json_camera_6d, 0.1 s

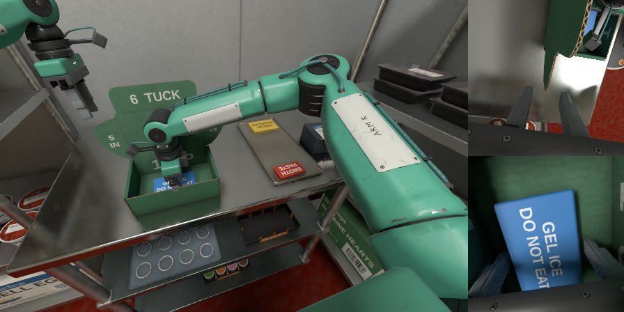R -178 88 595, -1 77 64, -29 -62 73, 98. L -367 -115 476, 8 79 60, 28 56 -78, 36. Base. Head -18 40. Camera 467, 0 -76 -65
{"right": {"position": [-0.178, 0.088, 0.595], "rotation": [-0.956, 0.183, -0.231, -0.294, -0.615, 0.731], "gripper": 0.098}, "left": {"position": [-0.367, -0.115, 0.476], "rotation": [0.955, -0.236, 0.179, 0.285, 0.560, -0.778], "gripper": 0.036}, "base": [0.000, 0.000, 0.000], "head": [-0.313, 0.698]}

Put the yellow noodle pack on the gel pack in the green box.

{"right": {"position": [-0.178, 0.083, 0.590], "rotation": [-0.956, 0.182, -0.229, -0.292, -0.617, 0.730], "gripper": 0.098}, "left": {"position": [-0.367, -0.115, 0.476], "rotation": [0.955, -0.235, 0.180, 0.285, 0.560, -0.778], "gripper": 0.036}, "base": [0.000, 0.000, 0.000], "head": [-0.312, 0.698]}
